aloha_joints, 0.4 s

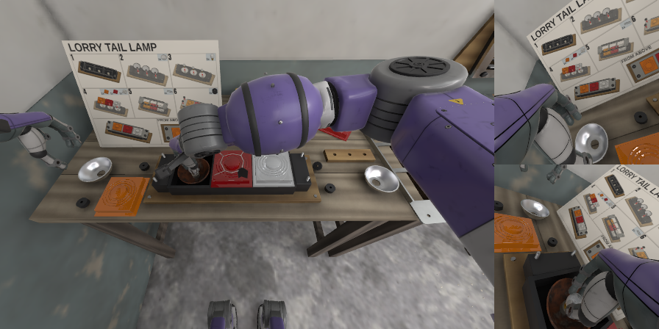R joints 109 10 -100 107 -133 63 -113, 426 150 44, -1 0 -100, 75 67 0, 14, tips 15 31 124, 23 59 124, 5 62 124, -10 40 60. L joints 128 100 -104 124 63 -62 43, 416 419 118, 0 0 -100, -98 -22 0, 52, tips 15 -13 124, 24 -81 126, 6 -80 125, -10 -40 66. Torso joints 441. Base. Head 0 54. Camera 155 0 435, 58 0 -81, 0 -100 0
[2.230, 1.745, -1.813, 2.171, 1.104, -1.077, 0.758, 0.55, 0.015, -0.013, 0.124, 0.024, -0.081, 0.126, 0.006, -0.080, 0.125, -0.010, -0.040, 0.066, 1.895, 0.167, -1.741, 1.862, -2.321, 1.107, -1.967, 0.15, 0.015, 0.031, 0.124, 0.023, 0.059, 0.124, 0.005, 0.062, 0.124, -0.010, 0.040, 0.060, 0.441, 0.000, 0.000, 0.000, -0.001, 0.948]

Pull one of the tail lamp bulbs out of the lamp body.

[2.230, 1.744, -1.813, 2.170, 1.104, -1.077, 0.759, 0.55, 0.015, -0.012, 0.124, 0.024, -0.081, 0.126, 0.006, -0.080, 0.125, -0.010, -0.040, 0.066, 1.905, 0.168, -1.733, 1.863, -2.309, 1.111, -1.971, 0.00, 0.019, 0.063, 0.110, 0.021, 0.048, 0.120, 0.005, 0.048, 0.118, -0.010, 0.042, 0.057, 0.441, 0.000, 0.000, 0.000, -0.001, 0.946]
